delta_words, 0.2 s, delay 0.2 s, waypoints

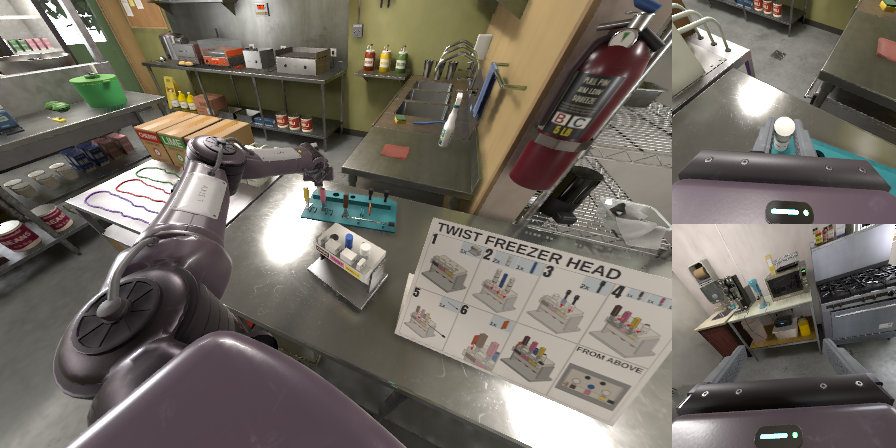R 537 158 -463, 95 26 -17, -23 24 -94, 110. L -71 503 802, -4 62 78, 100 0 6, 25. Base. Head 40 44. Camera 610, 0 69 72, 100 0 0

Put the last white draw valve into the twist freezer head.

R right 0 tipaway 0 L left 1 up 10 tipaway 0 close 25 B500500500 E499500
